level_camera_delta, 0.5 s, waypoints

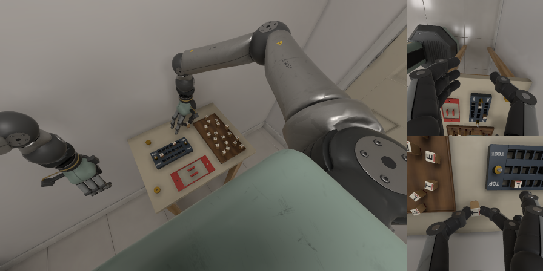R -82 607 492, -4 100 -9, -80 -8 -60, 10, tips 0 -14 144, 23 80 145, 0 14 146, -23 77 145. L -387 556 179, 0 100 0, -52 0 86, 52, tips 0 35 145, 23 -34 147, 0 -34 147, -23 -34 147. Base. Head -31 56. Camera 1505, 0 83 56, 100 0 0

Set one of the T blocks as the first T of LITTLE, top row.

R432500434492390515490t500512495i500500500m500481491r500500500 L500500500500500500499t500499500i500500500m500500500r500500500 B500500500
